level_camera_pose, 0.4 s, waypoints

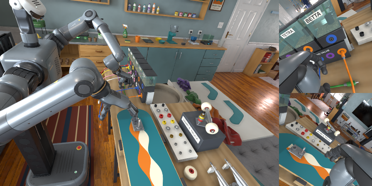R -35 395 406, 0 100 -1, 98 0 21, 96, tips 17 -13 122, 29 106 123, 6 107 125, -18 107 121. L -31 549 851, 3 100 -8, -81 -2 -58, 11, tips 17 -26 107, 25 -63 109, 6 -44 76, -13 -41 67. Base. Camera 1570, 7 56 82, 99 -12 0
R491599352500600499598500521096t500500500i500500500m500500500r500500500 L492637463503600492419498442011t500500500i500500500m500500500r500500500 B500500500

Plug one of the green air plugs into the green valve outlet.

R491599352500600500598500521096 L494645460505600493421500438008t500497500i500501499m500500498r500500499
